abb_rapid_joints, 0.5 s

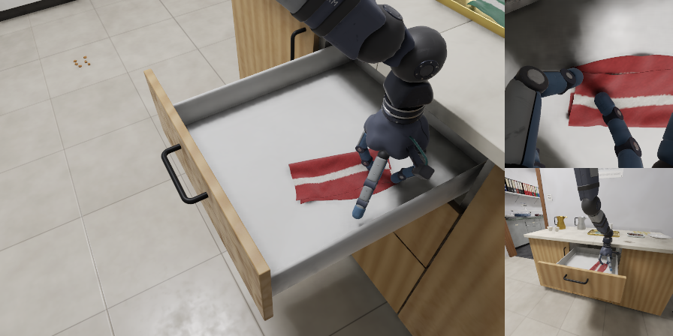R joints 24 9 50 -2 -57 -139, 284 -118 643, 4 0 -100, -46 89 -2, 24, tips 0 -19 146, 114 0 129, 0 20 146, -113 0 131. Torso joints 462. Base. Camera -106 -419 1204, 25 59 -77, 88 -46 -6
MoveAbsJ [23.9,9.0,50.0,-1.9,-56.9,-139.4], vmax, fine, tool0;
g_MoveTo 23.6;
Set_thumb [0.0,-19.5,146.4];
Set_index [114.3,0.3,129.3];
Set_middle [-0.1,20.1,146.4];
Set_ring [-113.0,0.1,130.7];
Set_torso [461.7];
Set_base [0.0,0.0,0.0];

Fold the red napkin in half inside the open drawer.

MoveAbsJ [23.9,9.9,47.4,-1.7,-55.2,-139.5], vmax, fine, tool0;
g_MoveTo 19.9;
Set_thumb [0.0,-16.4,146.3];
Set_index [113.4,0.4,129.8];
Set_middle [-0.1,17.7,146.1];
Set_ring [-115.2,0.1,128.5];
